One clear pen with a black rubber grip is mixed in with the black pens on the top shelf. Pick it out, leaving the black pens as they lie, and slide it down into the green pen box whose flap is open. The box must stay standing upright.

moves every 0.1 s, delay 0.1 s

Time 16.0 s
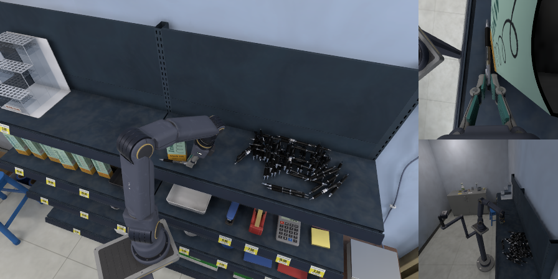C547 R485696405461592506515500599010e459615353

R501499500
R501497498
R503494496
R506489495
R508484495
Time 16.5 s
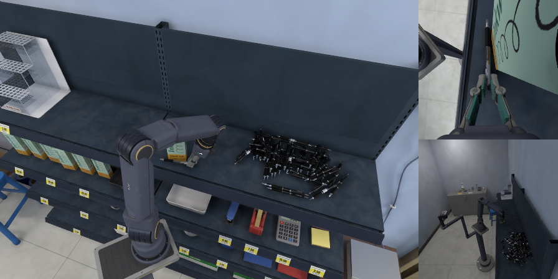C547 R486693404461592507516500599010e459614351

R510481495
R510482496
R507486497
R504492498
hold
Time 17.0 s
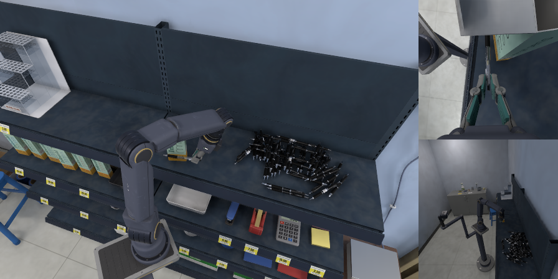C547 R490685402461592506516500599010e459614350

hold
R500500501
hold
R501498500500500499500
R502495500500500497500
R504491500500499494500
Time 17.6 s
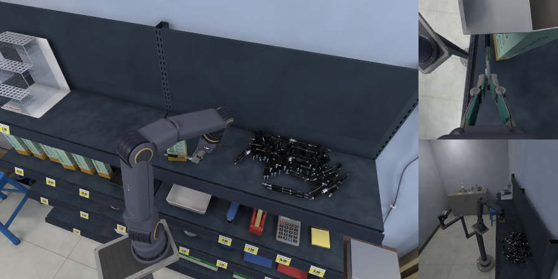C547 R491685402462592506516500599010e459614350

R506486500500499491500
R508481499500498488500
R511476499500497485500
R512472500499497483500
R511469500499497482500
